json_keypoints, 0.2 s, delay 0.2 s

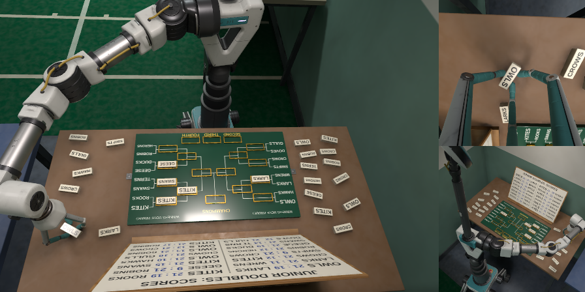R 593 -635 816, 0 0 -100, -79 61 0, 27, tips 0 -23 199, 16 11 198, -15 10 198. Base. Camera 887 -286 1743, -47 18 -87, 23 97 8
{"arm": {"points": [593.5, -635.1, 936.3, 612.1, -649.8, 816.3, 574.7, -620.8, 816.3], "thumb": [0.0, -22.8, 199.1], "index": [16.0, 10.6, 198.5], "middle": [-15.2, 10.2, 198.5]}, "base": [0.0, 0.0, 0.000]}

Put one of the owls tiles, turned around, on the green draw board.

{"arm": {"points": [586.1, -621.1, 966.7, 598.9, -629.0, 846.7, 572.5, -613.2, 846.7], "thumb": [0.0, -11.6, 197.2], "index": [10.0, 3.7, 197.1], "middle": [-10.6, 4.5, 196.9]}, "base": [-0.1, 0.0, 0.000]}
